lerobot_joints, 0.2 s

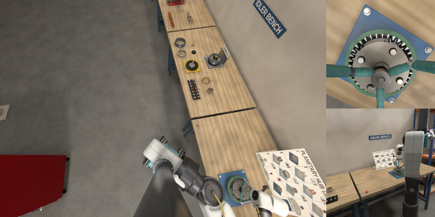R joints 85 122 -114 132 72 -67 145, 175 -571 77, 0 0 -100, -67 -74 0, 28, tips 0 -19 166, 18 11 166, -19 10 166. Torso joints 474. Base. Camera 17 25 1123, 29 22 -93, 60 -80 0
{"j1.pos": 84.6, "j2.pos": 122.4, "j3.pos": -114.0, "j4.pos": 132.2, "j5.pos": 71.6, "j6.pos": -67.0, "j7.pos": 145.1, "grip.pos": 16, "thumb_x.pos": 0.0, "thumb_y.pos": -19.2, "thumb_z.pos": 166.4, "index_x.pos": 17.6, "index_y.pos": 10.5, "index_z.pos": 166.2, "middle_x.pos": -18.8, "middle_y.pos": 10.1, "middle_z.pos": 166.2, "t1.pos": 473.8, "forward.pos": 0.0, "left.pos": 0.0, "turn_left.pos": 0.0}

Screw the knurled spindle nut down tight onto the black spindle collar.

{"j1.pos": 87.3, "j2.pos": 123.0, "j3.pos": -115.5, "j4.pos": 131.7, "j5.pos": 71.4, "j6.pos": -68.5, "j7.pos": 165.3, "grip.pos": 8, "thumb_x.pos": 0.0, "thumb_y.pos": -18.7, "thumb_z.pos": 165.9, "index_x.pos": 16.7, "index_y.pos": 10.0, "index_z.pos": 165.7, "middle_x.pos": -17.3, "middle_y.pos": 9.7, "middle_z.pos": 166.2, "t1.pos": 473.5, "forward.pos": 0.1, "left.pos": -0.1, "turn_left.pos": 0.0}
